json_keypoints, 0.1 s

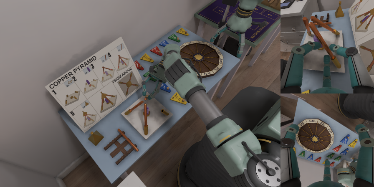R 402 -274 246, 0 0 -100, 0 100 0, 142, tips 0 -82 147, 71 41 147, -71 41 147. L 535 141 94, -16 86 -49, 89 33 30, 30, tips 0 15 147, 23 -14 147, -22 -15 147. Base. Camera 164 454 876, 43 -32 -84, -67 -74 -7
{"right": {"points": [402.0, -274.6, 365.7, 401.4, -355.5, 245.6, 401.9, -193.4, 245.8], "thumb": [0.0, -81.8, 146.7], "index": [70.7, 40.8, 146.7], "middle": [-70.7, 40.8, 146.7]}, "left": {"points": [553.7, 37.8, 152.8, 557.2, 149.3, 101.9, 512.7, 132.7, 86.9], "thumb": [0.0, 15.0, 146.6], "index": [22.7, -14.4, 146.9], "middle": [-22.3, -14.6, 146.7]}, "base": [0.0, 0.0, 0.000]}

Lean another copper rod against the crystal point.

{"right": {"points": [401.8, -274.6, 365.5, 401.3, -355.7, 245.5, 401.8, -193.6, 245.5]}, "left": {"points": [554.3, 23.1, 192.8, 567.6, 138.0, 144.4, 502.8, 113.1, 122.3], "thumb": [0.0, 31.0, 146.5], "index": [30.4, -18.0, 146.9], "middle": [-31.6, -18.8, 146.7]}, "base": [0.1, 0.2, 0.000]}
